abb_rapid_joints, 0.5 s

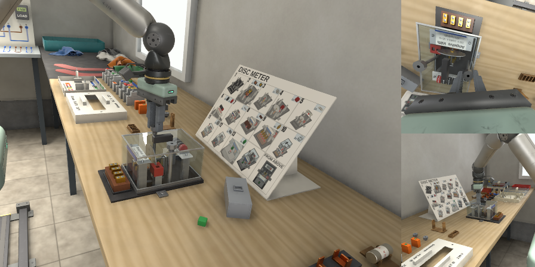R joints -22 32 -53 105 30 58 121, 505 -151 127, 0 0 -100, -28 96 0, 23. Torso joints 470. Base. Camera 230 -833 414, 49 79 -38, 87 -49 10
MoveAbsJ [-22.5,31.9,-53.2,104.9,29.6,58.3,121.1], vmax, fine, tool0;
g_MoveTo 23.1;
Set_torso [469.9];
Set_base [0.0,0.0,0.0];

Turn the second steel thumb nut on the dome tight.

MoveAbsJ [-22.6,32.2,-53.5,104.9,30.0,58.4,122.7], vmax, fine, tool0;
g_MoveTo 38.1;
Set_base [0.0,-0.1,0.0];
